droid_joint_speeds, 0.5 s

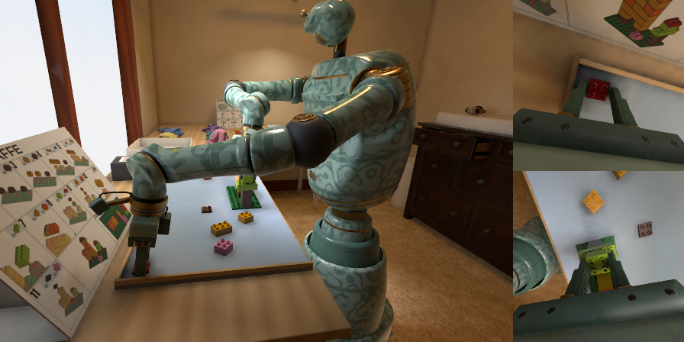R joints 100 6 -98 107 107 -94 40, 401 60 115, 10 10 -99, 99 2 10, 30. L joints 83 37 -81 56 98 -82 -132, 662 339 22, 17 1 -98, 7 -100 1, 39. Torso joints 238. Base. Camera 526 848 377, -18 -94 -30, -98 18 3

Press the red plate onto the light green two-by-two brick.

[0.03, -0.15, -0.04, -0.31, 0.36, -0.13, -0.15, 1.00, 0.00, -0.03, 0.00, -0.05, 0.01, -0.01, -0.02, 1.00, 0.000, 0.000, 0.000, 0.000]
